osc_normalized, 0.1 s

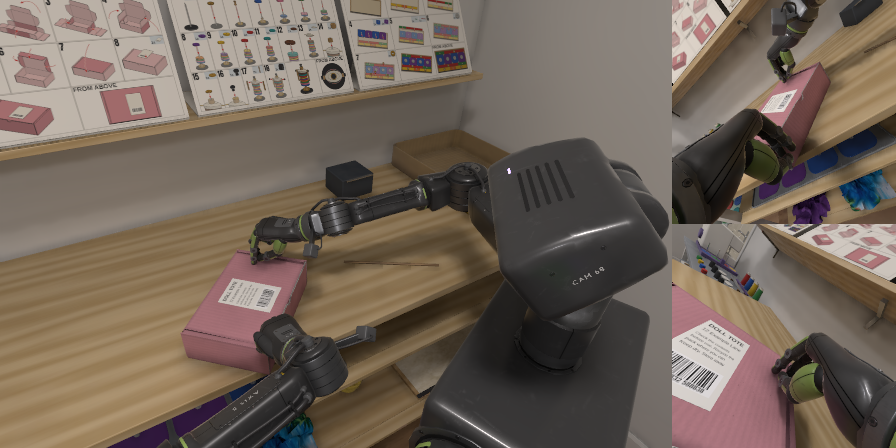R 623 -118 837, 39 19 -90, 82 38 43, 0, tips 14 46 119, 27 52 126, 3 48 125, -10 42 60, -22 40 55. L 408 28 813, 29 -11 -95, -89 33 -31, 0, tips 15 -36 121, 25 -50 126, 5 -49 125, -10 -43 55, -22 -42 50. Base. Camera 27 387 1466, 49 -66 -57, -79 -61 2

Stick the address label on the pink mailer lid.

[0.000, 0.000, 0.000, 0.000, 0.000, 0.000, 1.00, 0.000, 0.000, 0.000, -0.006, -0.002, 0.000, 0.000, 0.000, 0.000, 0.000, 0.000, 0.000, 0.000, 0.000, 0.000, 0.036, 0.050, 0.001, 0.000, 0.000, 0.000, 1.00, 0.007, -0.068, -0.027, -0.009, 0.036, -0.016, 0.000, 0.036, -0.022, 0.000, 0.001, 0.009, 0.001, 0.001, 0.009, 0.000, 0.000, 0.000]
